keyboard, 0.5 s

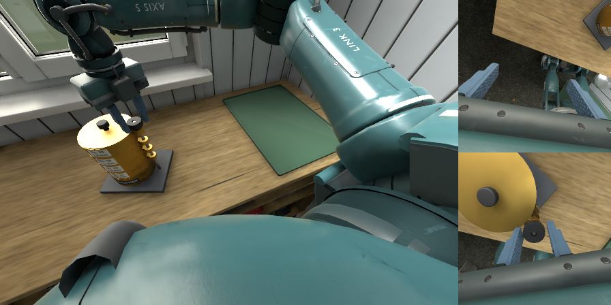R -221 264 310, -1 100 0, 59 0 80, 39. L -466 116 26, 0 100 0, 86 0 51, 110. Base. Head -31 51. Camera 1273, 0 77 64, 100 0 0

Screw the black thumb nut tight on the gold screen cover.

R> s1 q56
